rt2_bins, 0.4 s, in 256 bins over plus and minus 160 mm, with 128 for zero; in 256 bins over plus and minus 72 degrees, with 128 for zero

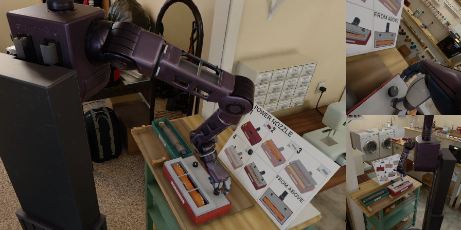R 213 -431 100, 0 0 -100, -42 -91 0, 46, tips 12 10 104, 20 69 105, 5 68 105, -8 34 56, -18 33 50. Base. Camera -481 -496 854, 78 29 -56, 37 -93 4

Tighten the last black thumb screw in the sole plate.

0 128 128 119 128 128 128 186 128 138 128 128 118 128 128 118 128 128 128 128 128 128 128 128 128 128
